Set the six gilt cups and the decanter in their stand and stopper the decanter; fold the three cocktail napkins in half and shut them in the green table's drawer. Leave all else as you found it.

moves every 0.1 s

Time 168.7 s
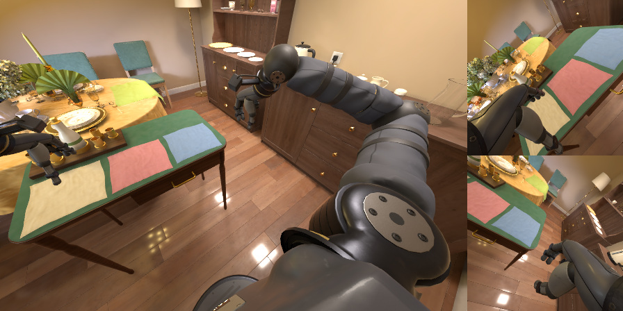C545 R512574366500600500455500590042t515518624i524575625m507575625r490540566l478539560e598552328 L380584327500600500536500407096t515512623i521394624m504394625r487393622l472396602e381516226 E464545

E577512
E598516
E600516
E581513
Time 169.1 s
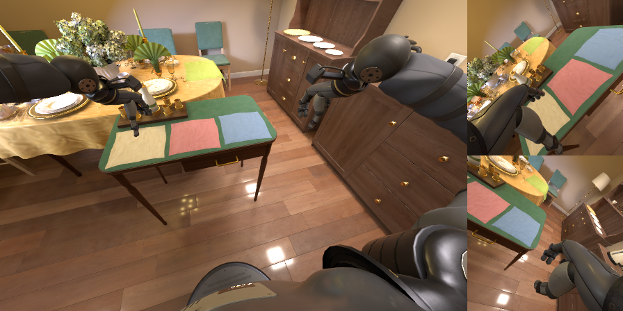C549 R563573351500600500494500600042t515518624i524575625m507575625r490540566l478539560e628550283 L427583366500600500496500400096t515512623i521394624m504394625r487393622l472396602e389515273 E487549

E549507
hold
hold
hold
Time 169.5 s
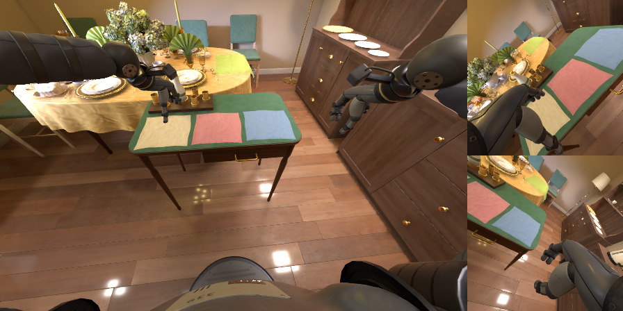C550 R577573343500600500506500600042t515518624i524575625m507575625r490540566l478539560e634550267 L444582374500600500484500401096t515512623i521394624m504394625r487393622l472396602e395515286 E494550

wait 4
R498501500500500501500
R493503500499500504500
R487506500498500507500
R481509500498499510500
